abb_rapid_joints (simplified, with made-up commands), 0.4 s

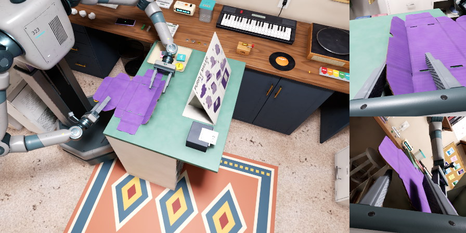R joints -7 38 -43 109 -52 40 -155, 303 -5 -2, 8 100 0, 70 -6 71, 66. L joints 50 55 -84 88 -28 43 -104, 551 180 17, 7 -92 -38, -100 -9 3, 75. Torso joints 717. Base. Camera 982 -524 1101, -21 46 -86, 91 42 1
T_ROB_R: MoveAbsJ [-6.9,38.3,-42.9,109.3,-52.3,40.5,-155.2], v10, fine, tool0;
T_ROB_R: g_MoveTo 66.3;
T_ROB_L: MoveAbsJ [50.2,55.3,-84.1,88.5,-28.4,43.2,-104.3], v10, fine, tool0;
T_ROB_L: g_MoveTo 75.3;
Set_torso [717.5];
Set_base [0.0,0.0,0.0];

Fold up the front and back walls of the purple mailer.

T_ROB_R: MoveAbsJ [-3.6,38.8,-42.5,109.1,-51.9,40.9,-151.9], v80, fine, tool0;
T_ROB_L: MoveAbsJ [50.2,55.3,-84.6,89.0,-29.6,41.8,-104.7], v20, fine, tool0;
T_ROB_L: g_MoveTo 74.9;
Set_base [0.0,-0.1,0.0];
